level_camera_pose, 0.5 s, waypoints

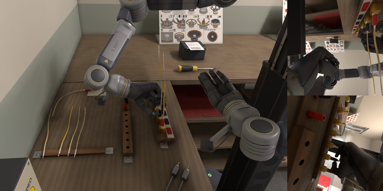R 74 434 548, 69 50 -51, 59 0 80, 7, tips 17 31 107, 18 62 107, 7 44 65, -10 42 58, -22 41 52. L 181 297 542, -46 -46 76, -39 -66 -64, 0, tips 15 -41 123, 22 -51 126, 4 -50 125, -12 -51 122, -27 -53 109. Base. Camera 493, 2 56 83, 100 -3 0
R518609387569550449559500580007t500500500i500500500m500500500r500500500l500500500 L545574386454454576461434436000t500500500i500500500m500500500r500500500l500500500 B500500500

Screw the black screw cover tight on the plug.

R519608387579550464541500591008t500499500i500501500m500500508r500499507l500499505 L546574386455454576461433436000t500498500i499503499m499501500
